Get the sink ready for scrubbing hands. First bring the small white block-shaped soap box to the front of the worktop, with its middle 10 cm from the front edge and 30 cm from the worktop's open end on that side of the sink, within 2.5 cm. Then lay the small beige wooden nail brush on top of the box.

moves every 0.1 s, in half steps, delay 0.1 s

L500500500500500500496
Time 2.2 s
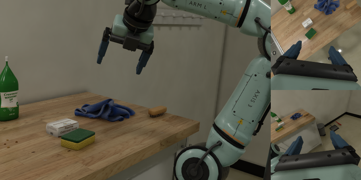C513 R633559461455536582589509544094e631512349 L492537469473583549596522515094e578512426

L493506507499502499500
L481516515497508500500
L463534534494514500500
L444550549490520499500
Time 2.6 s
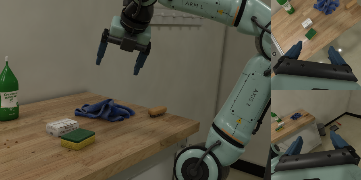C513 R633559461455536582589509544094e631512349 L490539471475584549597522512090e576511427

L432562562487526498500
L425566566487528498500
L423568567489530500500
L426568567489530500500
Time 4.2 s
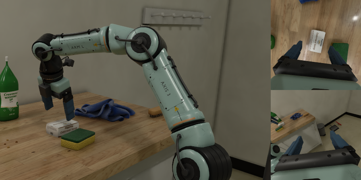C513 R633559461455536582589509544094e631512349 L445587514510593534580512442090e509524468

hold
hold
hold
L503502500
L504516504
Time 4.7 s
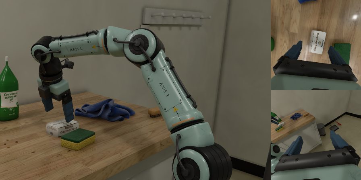C513 R633559461455536582589509544094e631512349 L445588515511593534579512441090e508525469

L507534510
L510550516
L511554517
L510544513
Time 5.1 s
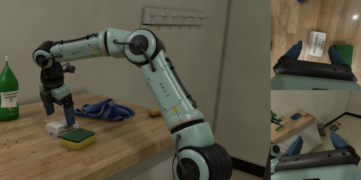C513 R633559461455536582589509544094e631512349 L446593517511593534579512441090e508526470

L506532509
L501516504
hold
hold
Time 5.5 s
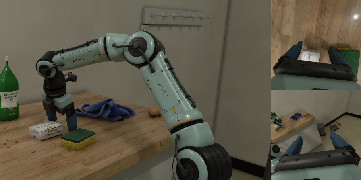C513 R633559461455536582589509544094e631512349 L447599518511593534580512441090e508527472

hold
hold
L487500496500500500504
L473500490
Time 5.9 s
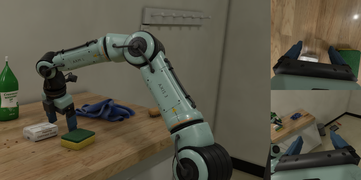C513 R633559461455536582589509544094e631512349 L447600519511593534580512441090e508527472

L459500476
L456500464e469516491
L459500459
L468500462
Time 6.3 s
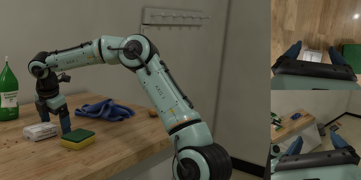C513 R633559461455536582589509544094e631512349 L441599515511593534580512441094e504530472

L478500472
L486500480
hold
L496500496
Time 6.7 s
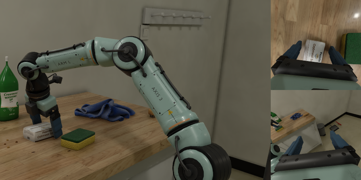C513 R633559461455536582589509544094e631512349 L436600509511593534579512441094e501531470

hold
hold
hold
L492500491
L485500484
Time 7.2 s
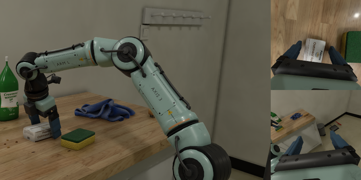C513 R633559461455536582589509544094e631512349 L436600509511593534580512441094e500531470

L480500480
L485500484500502500500
L492500491
hold
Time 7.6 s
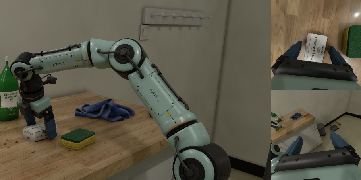C513 R633559461455536582589509544094e631512349 L433600506511593534579512440094e498532469

hold
L500500500500500500465
hold
hold
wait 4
